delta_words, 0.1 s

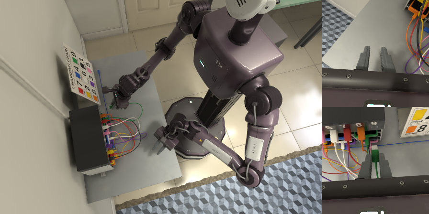R -195 1036 413, -45 88 -12, -27 -1 96, 14. L 21 1122 211, -45 77 -45, -72 0 70, 21. Base. Camera 1255, 3 93 37, 100 -4 0

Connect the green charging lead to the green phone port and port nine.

R left 22 down 5 near 5 tipaway 0 close 14 L right 11 down 8 near 50 tipaway 1 ccw 7 tipright 1 B500500500
